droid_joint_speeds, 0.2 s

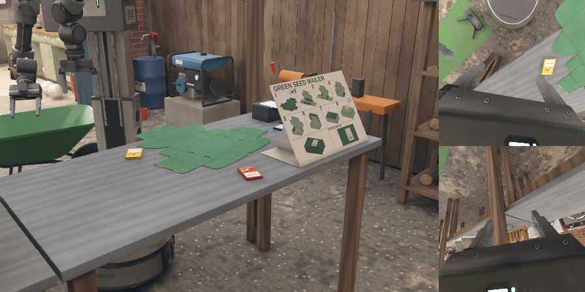R joints -9 21 -34 124 6 -65 16, 412 -141 151, 63 23 -74, -34 94 0, 80. L joints 105 -1 -133 121 -45 -7 -157, 378 80 238, 0 0 -100, 0 100 0, 110. Torso joints 928. Base. Camera 1834 861 574, -93 -16 -34, -16 99 -2

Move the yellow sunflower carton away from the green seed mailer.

[-0.02, -0.01, -0.02, 0.02, 0.09, 0.00, -0.09, 0.27, 0.01, 0.01, 0.00, 0.05, -0.01, -0.03, 0.03, 0.00, 0.000, 0.000, 0.000, 0.60]
